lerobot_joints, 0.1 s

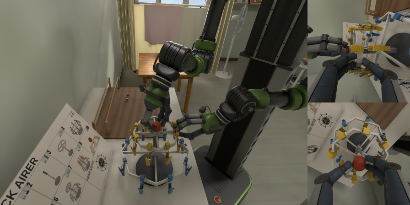R joints -20 14 103 -9 -79 -167, 576 -59 257, -1 0 -100, -99 -10 1, 30, tips 0 -25 144, 12 22 146, -12 22 146. L joints -25 -14 112 5 -63 -10, 507 -12 221, 80 -54 -26, -21 15 -97, 9, tips 0 14 144, 12 -12 146, -12 -12 146. Torso joints 770. Base. Camera 869 262 662, -53 -61 -58, -77 64 3
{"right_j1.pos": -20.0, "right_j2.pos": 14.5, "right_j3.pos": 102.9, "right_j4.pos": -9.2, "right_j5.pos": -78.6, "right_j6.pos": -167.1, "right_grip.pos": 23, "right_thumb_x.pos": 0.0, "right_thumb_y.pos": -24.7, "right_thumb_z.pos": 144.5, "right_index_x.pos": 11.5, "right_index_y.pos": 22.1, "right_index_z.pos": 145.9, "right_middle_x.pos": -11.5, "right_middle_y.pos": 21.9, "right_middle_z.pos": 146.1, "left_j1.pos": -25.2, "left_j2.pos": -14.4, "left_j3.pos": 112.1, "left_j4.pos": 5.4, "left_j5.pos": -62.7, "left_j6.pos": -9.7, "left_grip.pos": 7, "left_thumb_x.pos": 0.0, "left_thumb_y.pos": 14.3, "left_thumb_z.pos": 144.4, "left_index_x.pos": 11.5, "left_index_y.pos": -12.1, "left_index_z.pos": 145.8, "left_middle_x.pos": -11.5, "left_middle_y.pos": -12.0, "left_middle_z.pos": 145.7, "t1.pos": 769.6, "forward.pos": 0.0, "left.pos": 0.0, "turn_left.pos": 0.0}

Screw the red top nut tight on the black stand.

{"right_j1.pos": -20.0, "right_j2.pos": 14.4, "right_j3.pos": 102.9, "right_j4.pos": -9.3, "right_j5.pos": -78.6, "right_j6.pos": -166.9, "right_grip.pos": 19, "right_thumb_x.pos": 0.0, "right_thumb_y.pos": -24.0, "right_thumb_z.pos": 145.1, "right_index_x.pos": 11.5, "right_index_y.pos": 18.4, "right_index_z.pos": 146.6, "right_middle_x.pos": -11.5, "right_middle_y.pos": 19.6, "right_middle_z.pos": 146.5, "left_j1.pos": -25.2, "left_j2.pos": -14.5, "left_j3.pos": 112.2, "left_j4.pos": 5.4, "left_j5.pos": -63.0, "left_j6.pos": -9.8, "left_grip.pos": 0, "left_thumb_x.pos": 0.0, "left_thumb_y.pos": -5.4, "left_thumb_z.pos": 134.6, "left_index_x.pos": 11.5, "left_index_y.pos": 5.1, "left_index_z.pos": 138.6, "left_middle_x.pos": -11.5, "left_middle_y.pos": 3.8, "left_middle_z.pos": 138.9, "t1.pos": 769.5, "forward.pos": 0.2, "left.pos": 0.0, "turn_left.pos": 0.0}
